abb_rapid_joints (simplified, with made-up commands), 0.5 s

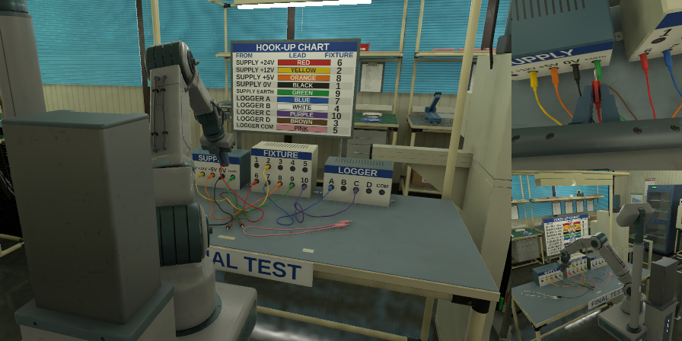R joints -29 34 -18 88 -2 32 25, 707 143 125, 50 -6 -87, -12 -99 0, 10. Torso joints 415. Base. Camera -499 -311 466, 93 26 -28, 27 -96 0
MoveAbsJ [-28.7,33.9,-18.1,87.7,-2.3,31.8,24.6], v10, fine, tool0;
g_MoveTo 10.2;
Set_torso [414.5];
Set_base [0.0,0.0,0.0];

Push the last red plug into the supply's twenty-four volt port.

MoveAbsJ [-37.4,45.1,-17.5,73.1,-3.0,36.5,32.1], v300, fine, tool0;
g_MoveTo 0.2;
Set_base [0.2,0.0,0.0];
